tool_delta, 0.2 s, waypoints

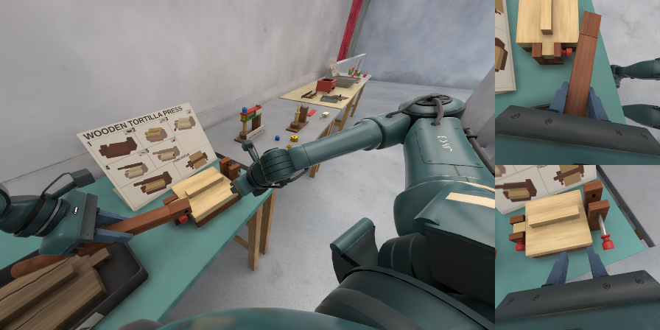R -25 366 379, -41 76 50, 73 -5 68, 36. L -285 348 217, 43 84 33, 50 9 -86, 34. Base. Head -31 37. Camera 492, 0 60 80, 100 0 0

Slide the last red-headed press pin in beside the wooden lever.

R493548490503505502500 L547472519507500497489 B500500500 E500500
